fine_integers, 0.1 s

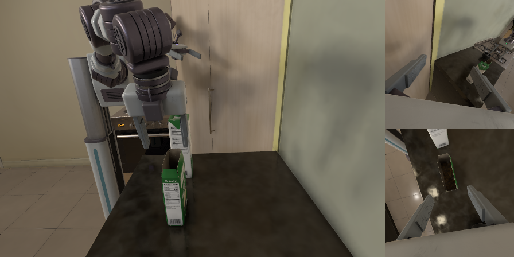R 351 -701 1141, 3 31 -95, 100 -8 0, 77. L 427 -67 1301, 60 -73 -32, -77 -64 1, 104. Camera 410 -1129 1331, 1 94 -35, 100 -3 -6
35073,-70098,114139,-21415,-19683,-3427,7732,42670,-6657,130122,20018,-9311,14314,10400

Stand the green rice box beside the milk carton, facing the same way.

done
